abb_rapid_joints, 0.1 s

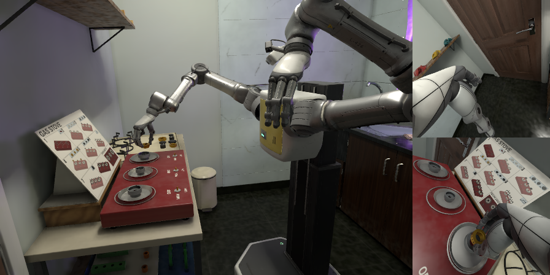R joints 107 72 -114 113 76 -33 47, 681 -236 157, 0 -1 -100, 89 45 0, 33, tips 14 26 134, 26 74 135, 7 74 135, -11 47 60. L joints 110 120 -62 117 -88 111 -120, 343 480 407, 0 0 -100, -71 -70 0, 104, tips 9 10 133, 25 -112 135, 6 -113 135, -11 -113 131. Torso joints 656. Base. Camera 643 1016 535, -21 -94 -28, -97 23 -4
T_ROB_R: MoveAbsJ [107.0,71.8,-113.5,113.5,76.2,-33.1,46.7], vmax, fine, tool0;
T_ROB_R: g_MoveTo 32.5;
T_ROB_R: Set_thumb [14.5,25.7,133.9];
T_ROB_R: Set_index [25.8,74.4,135.3];
T_ROB_R: Set_middle [6.9,74.4,135.2];
T_ROB_R: Set_ring [-10.8,46.9,60.4];
T_ROB_L: MoveAbsJ [110.0,120.0,-62.3,117.0,-88.5,111.2,-120.4], vmax, fine, tool0;
T_ROB_L: g_MoveTo 103.7;
T_ROB_L: Set_thumb [8.8,9.9,133.1];
T_ROB_L: Set_index [24.9,-112.5,134.8];
T_ROB_L: Set_middle [6.5,-112.6,135.3];
T_ROB_L: Set_ring [-11.4,-113.2,131.3];
Set_torso [655.8];
Set_base [0.0,0.0,0.0];

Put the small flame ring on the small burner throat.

T_ROB_R: MoveAbsJ [107.9,65.3,-111.7,110.9,79.8,-32.4,44.0], vmax, fine, tool0;
T_ROB_R: g_MoveTo 17.9;
T_ROB_R: Set_thumb [14.5,39.8,130.9];
T_ROB_R: Set_index [24.8,67.2,133.9];
T_ROB_R: Set_middle [6.7,67.6,133.1];
T_ROB_R: Set_ring [-10.7,46.2,60.7];
T_ROB_L: MoveAbsJ [110.0,120.1,-62.4,117.0,-88.4,111.1,-120.4], vmax, fine, tool0;
Set_base [-0.1,-0.2,0.0];
